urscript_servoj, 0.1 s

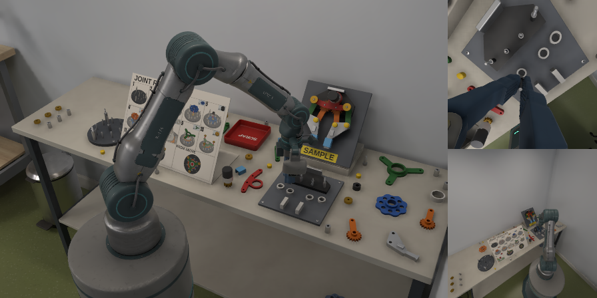R joints 24 27 108 0 45 -156, 499 -213 923, 0 0 -100, -75 -66 0, 6. Torso joints 143. Base. Camera -491 -879 1911, 58 56 -59, 67 -75 -5
servoj([0.4275, 0.4768, 1.8847, 0.0031, 0.7819, -2.7235])
rq_move(237)
set_torso([0.143])
set_base([0.000, 0.000, 0.0000])

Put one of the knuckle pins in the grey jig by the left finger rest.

servoj([0.4326, 0.5151, 1.8910, 0.0037, 0.7307, -2.7307])
rq_move(255)
